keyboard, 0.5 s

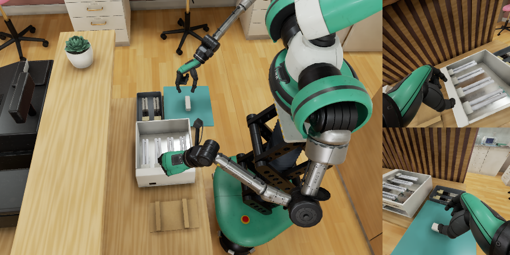R -3 1024 944, 0 84 -55, -100 -4 -7, 25, tips 15 19 124, 15 75 125, 6 44 74, -10 40 66, -21 39 60. L -47 977 554, -4 94 33, 99 1 10, 32, tips 15 -14 124, 15 -79 125, 6 -43 74, -10 -41 65, -22 -40 58. Base. Camera 1134, 2 81 59, 100 -2 0

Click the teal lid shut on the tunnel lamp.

R> d7 f29 w4 L> d2 f2 s33 i19 e1 j2 ring 0 1 0 little 0 1 1
